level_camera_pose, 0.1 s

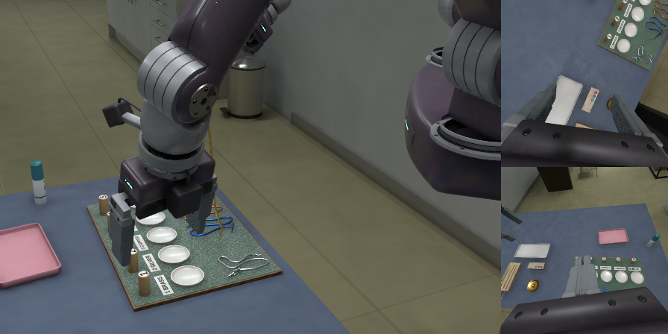R -67 290 1007, -63 62 -47, -60 1 80, 2. L -97 391 629, -15 95 28, 78 -6 63, 94. Camera 645, 1 43 90, 100 -3 0
R483572502437562453440501580002 L476598407485595528578494563094

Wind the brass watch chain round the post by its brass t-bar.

R472570505437561452439500579000
